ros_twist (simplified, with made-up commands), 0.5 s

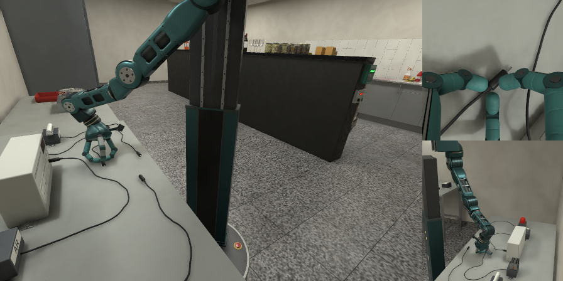R 173 -374 8, 42 36 -83, 90 -27 34, 18, tips 0 -16 135, 16 9 136, -15 9 136. Base. Camera 750 168 421, -90 -18 -41, -21 98 5

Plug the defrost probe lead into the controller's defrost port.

twist: {linear: {x: 0.000, y: 0.000, z: 0.000}, angular: {x: 0.00, y: 0.00, z: 0.00}}
gripper: {position: 0.004}
thumb: {thumb_x: 0.000, thumb_y: 0.007, thumb_z: 0.001}
index: {index_x: -0.010, index_y: -0.006, index_z: 0.000}
middle: {middle_x: 0.008, middle_y: -0.005, middle_z: 0.000}
cmd_vel: {linear: {x: 0.000, y: 0.000}, angular: {z: 0.000}}
